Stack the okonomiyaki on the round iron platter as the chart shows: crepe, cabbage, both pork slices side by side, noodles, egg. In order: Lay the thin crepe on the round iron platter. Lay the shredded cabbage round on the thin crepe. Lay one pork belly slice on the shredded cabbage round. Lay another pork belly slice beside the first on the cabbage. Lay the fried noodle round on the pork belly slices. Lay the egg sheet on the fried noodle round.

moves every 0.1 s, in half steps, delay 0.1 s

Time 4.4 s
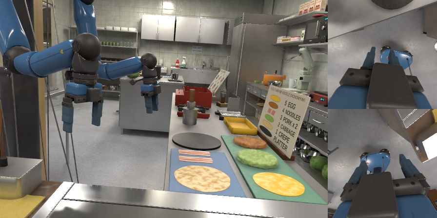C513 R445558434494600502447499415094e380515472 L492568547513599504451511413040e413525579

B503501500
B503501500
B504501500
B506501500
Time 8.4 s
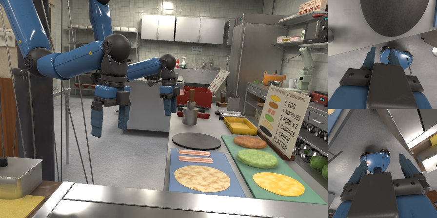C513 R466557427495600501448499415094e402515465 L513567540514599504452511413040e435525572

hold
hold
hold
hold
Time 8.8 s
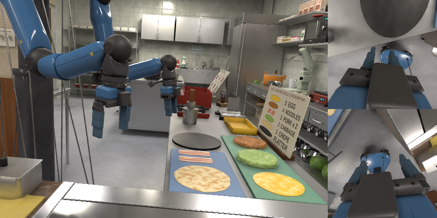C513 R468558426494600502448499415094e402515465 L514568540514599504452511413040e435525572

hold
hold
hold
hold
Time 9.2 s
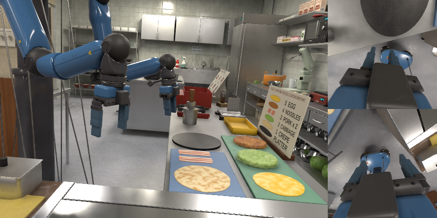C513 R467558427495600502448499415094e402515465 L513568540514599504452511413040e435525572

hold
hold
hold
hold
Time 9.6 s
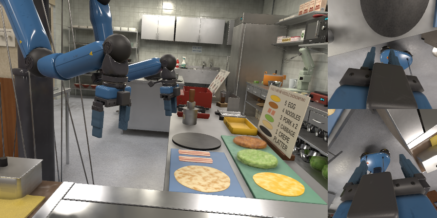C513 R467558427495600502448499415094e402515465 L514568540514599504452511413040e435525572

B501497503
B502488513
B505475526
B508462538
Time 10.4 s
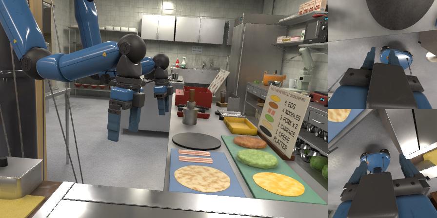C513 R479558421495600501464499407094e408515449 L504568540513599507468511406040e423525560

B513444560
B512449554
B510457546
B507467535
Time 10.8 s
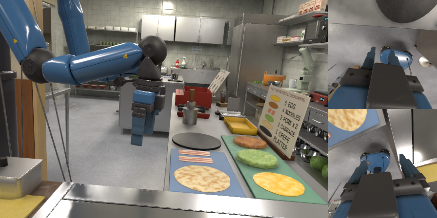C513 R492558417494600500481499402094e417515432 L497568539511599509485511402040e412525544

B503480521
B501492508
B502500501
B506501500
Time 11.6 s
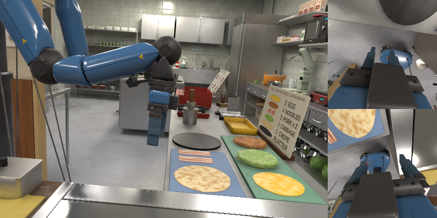C513 R501558417495600499486498401094e426515426 L499568540511599509490510401040e413525538

B524502500
B527502500
B529503500
B532504500
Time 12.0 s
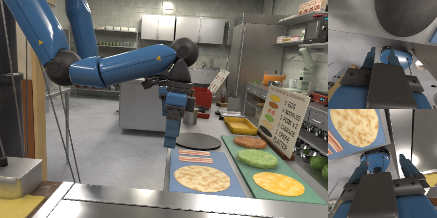C513 R512558416495600499486499401094e436515426 L510568539511599509490511401040e424525537

B533504500
B535503500
B536503500
B536503500
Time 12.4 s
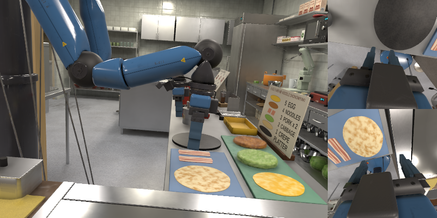C513 R528558416495600499486499401094e451515425 L525568538511599509490511401040e438525536

B535504500
B535504500
B534503499
B533503500
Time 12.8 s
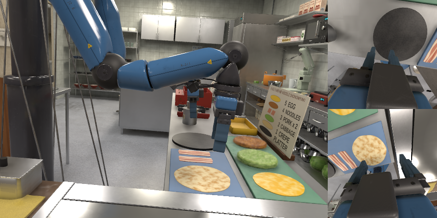C513 R543558415495600499486499401094e467515425 L541568538511599509490511401040e454525536

B531503500
B529503500
B526502500
B523502500
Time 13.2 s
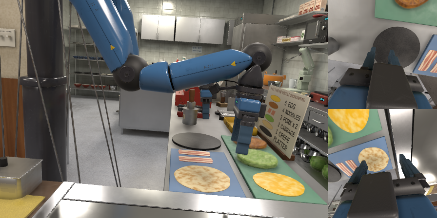C513 R557558415494600499486499401094e480515424 L555568537511599510490511401040e468525535

B519502500
B516502500
B512501500
B509501500
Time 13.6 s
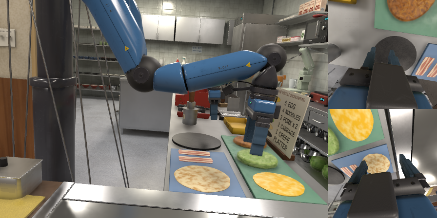C513 R565558414494600499486499401094e489515424 L563568536511599509490511401040e477525535

hold
hold
hold
hold
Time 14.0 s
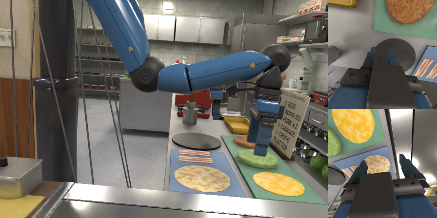C513 R567558414494600499486499401094e492515424 L564568536511599509490511401040e479525535

hold
hold
hold
R499498496 L490504470
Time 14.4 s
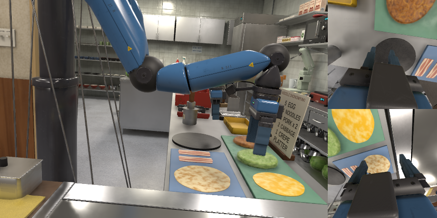C513 R566558414495600499486499401094e491515424 L564568536511599509490511401040e479525535

R494496491501498497500 L479506437499498503500
R493494488503498497500 L473504416497498503500
R492494486503498497500 L471500404495498504500
R494496485503496497500 L469496400
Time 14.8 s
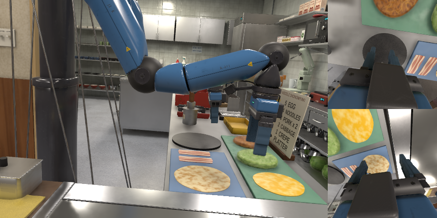C513 R565557412496600500487500401094e491515423 L559569522509599508491509401040e477525533

R494498485503496497500 L469494400495498504500
R494498485503498497500 L472494401493498505500
R494498485503498497500 L472492401
R495498487503498497500 L469492400494498502500
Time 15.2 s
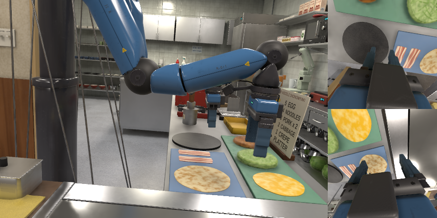C513 R564557409499600503489503401094e488516421 L553568501506600506492506400040e477525529

R494498485503498497500 L468496399493498505500
R494498485503498497500 L469502400495498504500
R494498485503498497500 L472508401495498504500
R492498486501498497500 L470518402495498504500
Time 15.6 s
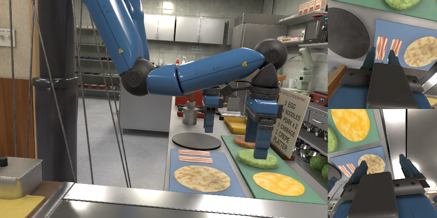C513 R563556406501600505491505401094e487517420 L546568479504600503494503400040e479524523

R493496488501498497500 L471526404495498504500
R496496489504498499500 L473532410
R496496489504498499500 L476538417497500503500
R496496491501498497500 L481540436
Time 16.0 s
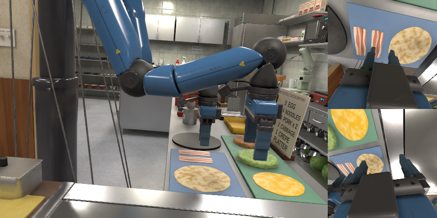C513 R562556403503600507492507401094e485517419 L540574458501600501495501400040e482522515

R496496495 L488536458496498501500
R497498499 L494522481
hold
hold
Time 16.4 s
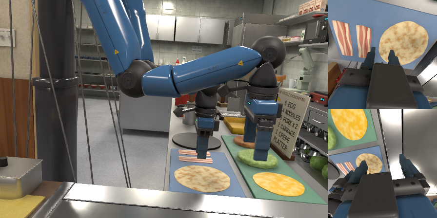C513 R561555402504600507493508401094e484518418 L537580451500600500496500400040e484520510

hold
L500524500
L502546499
L500546500
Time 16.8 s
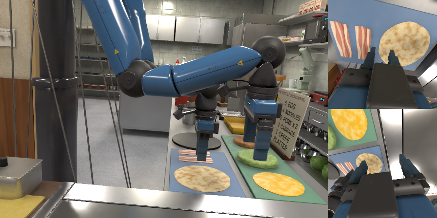C513 R561555402504600507493508401094e484518418 L537584451500600500496500400040e484520510

L500534500
L501524502
L501514502
L500506500
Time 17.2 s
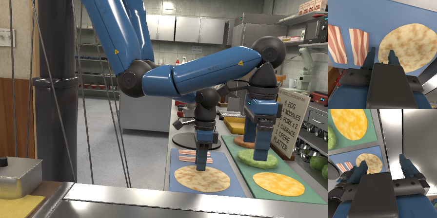C513 R561555402504600507493508401094e484518418 L538591451500600500496500400040e484520510

L498506501502498499460
hold
hold
L499506503501500502500
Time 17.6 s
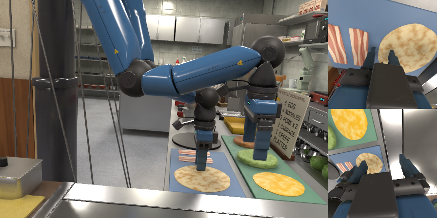C513 R561555402504600507493508401094e484518418 L537591451501600500496500400040e484520510

hold
hold
L498506505
hold
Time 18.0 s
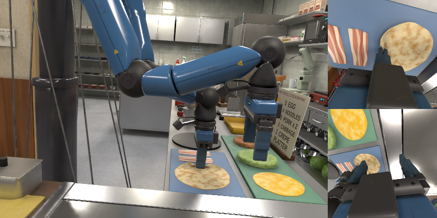C513 R561555402504600507493508401094e484518418 L538591450500600499496499400003e485520510

L499500503
L498490501
L498470494
L498448490
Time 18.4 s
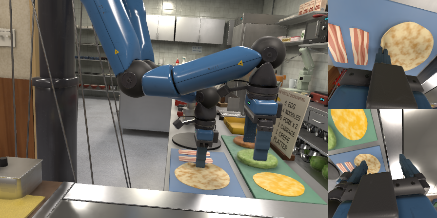C513 R561555402504600507493508401094e484518418 L537589450500600500496500400003e485520510

L499428486
L500414483
L499408481
L499406481
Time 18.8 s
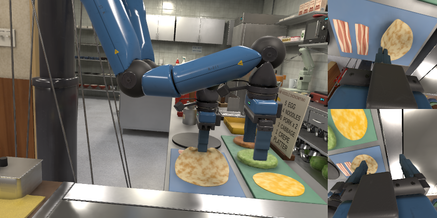C513 R561555402504600507493508401094e485518418 L537573447500600500496500400003e485519508

L500414483
L500426485
L500448489
L500476496
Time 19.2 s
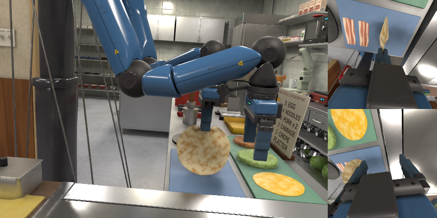C513 R561555402504600507493508401094e485518418 L537555444500600500496500400003e488517504

hold
L498500501
hold
hold
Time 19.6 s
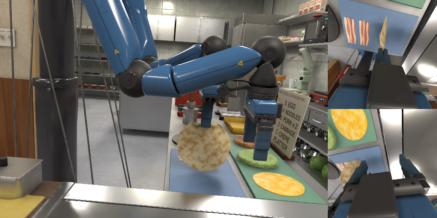C513 R561555402504600507493508401094e484518418 L537554443500600500496500400003e488516503

L503496501497500499500
L512470504486500493500
L523442510473500487500
L531422531461500479500
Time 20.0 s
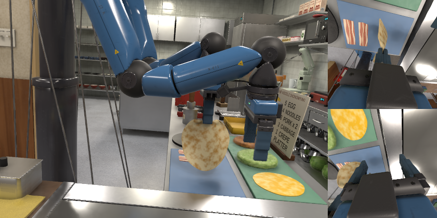C513 R561555402504600507493508401094e484518418 L539549444503600493496493400003e488517504

L534418553454500475500
L521434580458500482500
L503460600471502492500
L491496607486502503500
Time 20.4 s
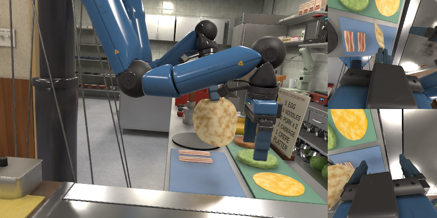C513 R561555402504600507493508401094e485518418 L544534458517591463493464407003e482523518

L487528608496502512500
L488550606500504517500
L490564601501504519500
L495574597503504518500
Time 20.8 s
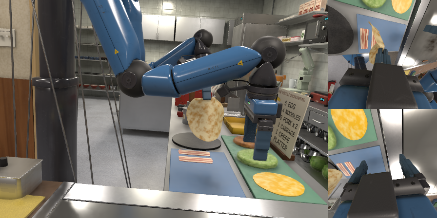C513 R561555402504600507493508401094e484518418 L542540481508591459494460409003e474526530

L499580595507504517500
L502582592514502509500
L503584594524500501500
L503584594528498500500
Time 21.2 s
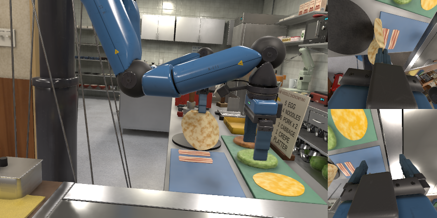C513 R561555402504600507493508401094e484518418 L542558501498594466496465406003e469527534

L503584594528498500500
L503584594527500498500
L503582594527500498500
L503572583525500499500
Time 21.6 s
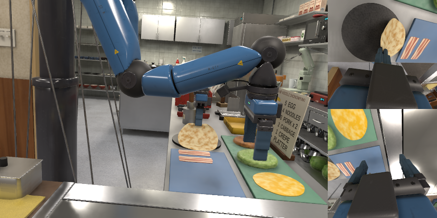C513 R561555402504600507493508401094e484518418 L543576522499599484496484401003e464527535

L503558568521500498500
L502540549516500498500
L502526532513500499500
L500518522
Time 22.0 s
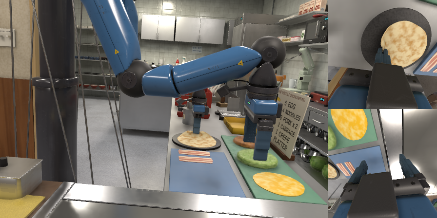C513 R561555402504600507493508401094e484518418 L543587535500600497496497400003e463527536

L501512514504500500531
hold
L501500502502500499500
hold
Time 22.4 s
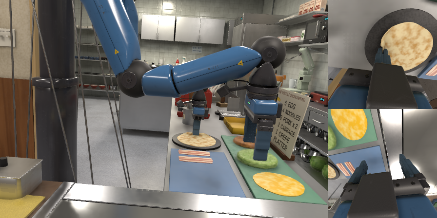C513 R561555402504600507493508401094e484518418 L544590537500600500496500400003e464527536

hold
hold
hold
L500500500
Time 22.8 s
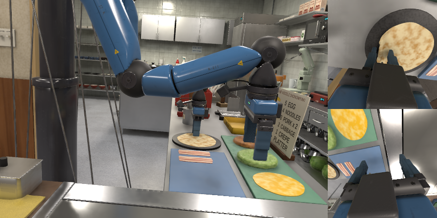C513 R561555402504600507493508401094e484518418 L544590537500600500496500400034e464527536

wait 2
L500484500
R501500502500498500500 L502464499500502500500
R506498510500488500500 L511444489500512500500
R512498525498478501500 L525430477500524500540
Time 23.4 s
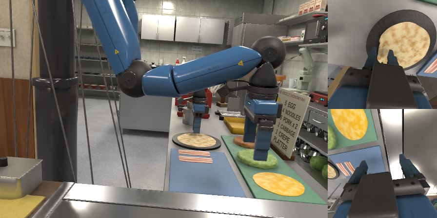C513 R561555402504600507495508400094e485518418 L544584537500600500494500400034e464527536

R524498551497460499500 L550428457500544500540
R536496570495442498500 L570434438500562500540
R542496578495434498500 L578440430498572501540
R542498578496434500500 L577446433498572501540
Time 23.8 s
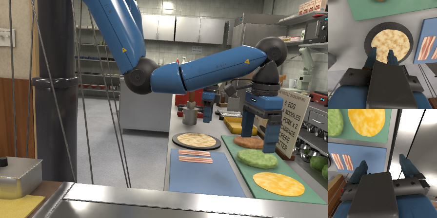C513 R567555414502600505530504405094e489516422 L556569526501600500458501409037e475526534

R537500567497444499500 L565452442500560500540
R529498551497458499500 L549462455500546500536
R514498529499476498500 L526478474500526500500
hold
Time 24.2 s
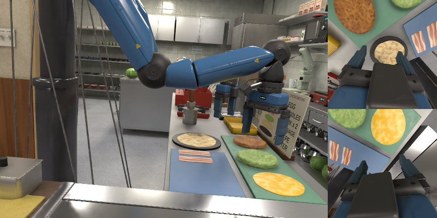C513 R575555428500600503563502423094e496512427 L569560515500600500425500434093e492521530

hold
hold
hold
hold
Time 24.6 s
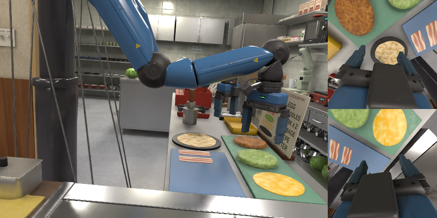C513 R575554428501600504564502423094e496512428 L569560514500600500424500435094e493521529

R500504500 L500504500
R500516500e500518500 L500516500e500518500
R498534501e500536500 L498532501e500536500
R498546501e500544500 L500546500e498544501
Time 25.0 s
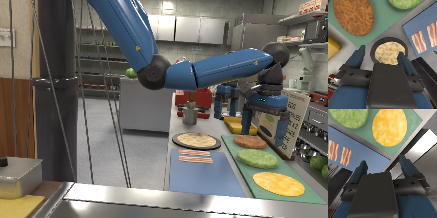C513 R575557428501600504564502423094e496513428 L569563514500600500424500435094e493522529

R500550500e500542500 L500550500e498542501
R500548500e500542500 L500548500e498542501
R499540498e500542500 L500540500e500542500
R499528498e502540499 L499528498e502540499
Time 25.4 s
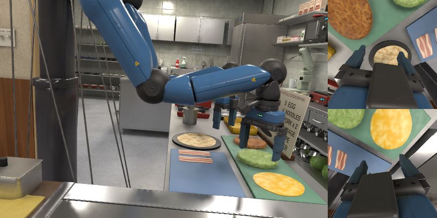C513 R575568428501600504564502423094e496523428 L569573514500600500424500435094e493532529

R500512500e503524501 L499512498e502524499
hold
hold
hold
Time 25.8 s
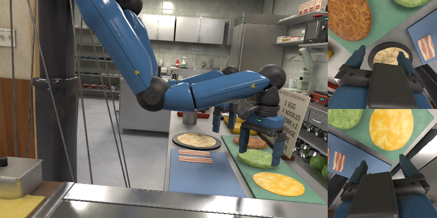C513 R575571428501600504564502423094e496528428 L569576514500600500424500435094e493537529

hold
R508504516500486500500 L516500487500516500500
R518504536497470499500 L534496472500534500500
R529500551497458499500 L550486457501548502500
R535494561497452499500 L559478449501556502500
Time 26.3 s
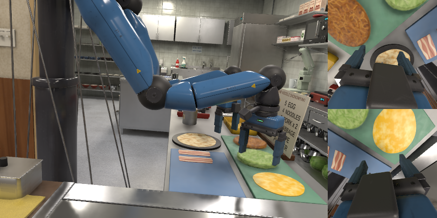C513 R577571432501600503572501431094e498527429 L573575511500600500417500445094e497535528

R537496567497448499500 L566480444500560500500
R537502565497446499500 L566490444499560498500
R534520560497450499500 L558510447499556498500
R530536555497458497500 L550530452499548498500
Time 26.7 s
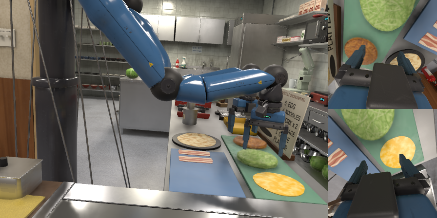C513 R585571446500600501593500464094e506521436 L587572499499600501401499486094e511527521

R519542538497472497500 L534540467497532499500
R511536522499484498500 L519536482497518499500
R504522509 L508522493499508498500
hold
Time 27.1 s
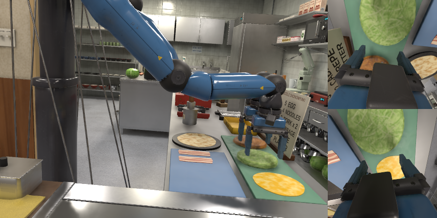C513 R590579454501600499599499486094e510516440 L595579492499600500401499513094e519520517

hold
hold
R501520502 L499522498
R503540501 L502542493
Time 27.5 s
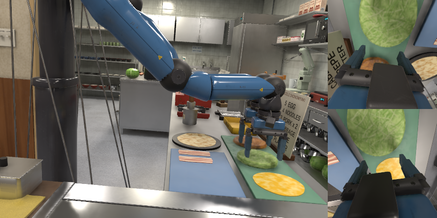C513 R590580455502600500599498487094e510516440 L595580491500600500401500514094e519520516

R503542501 L502542493
R501530502 L500530496
R499520503 L499520498
R499514503 L497512499
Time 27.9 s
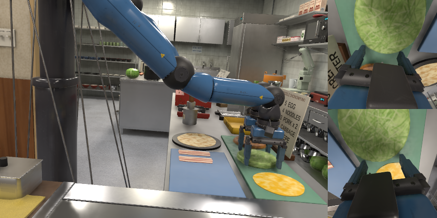C513 R590588455501600500599499487094e512514441 L595589490500600500401500513094e520519516

L500506500
hold
hold
R500500500500500500470 L500500500500500500470
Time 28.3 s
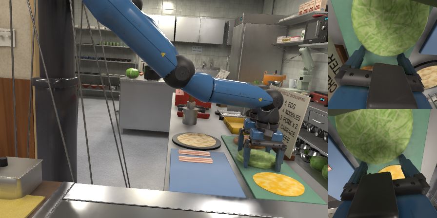C513 R590590455502600500599498487094e513513441 L595591490500600500401500513094e520518515

hold
hold
hold
hold
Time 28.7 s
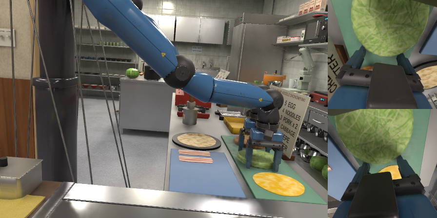C513 R590590455502600500599498487073e513513441 L595591490500600500401500513085e520518515

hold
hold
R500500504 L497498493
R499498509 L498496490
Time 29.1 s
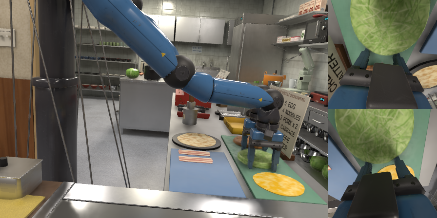C513 R590590455502600499599498486067e513513441 L595591491500600500401500514067e520518516

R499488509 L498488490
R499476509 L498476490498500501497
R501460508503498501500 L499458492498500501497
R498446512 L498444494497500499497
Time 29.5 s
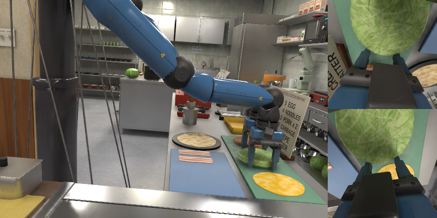C513 R590588455501600499599499486067e512514441 L595589490500600501401500513067e520519515

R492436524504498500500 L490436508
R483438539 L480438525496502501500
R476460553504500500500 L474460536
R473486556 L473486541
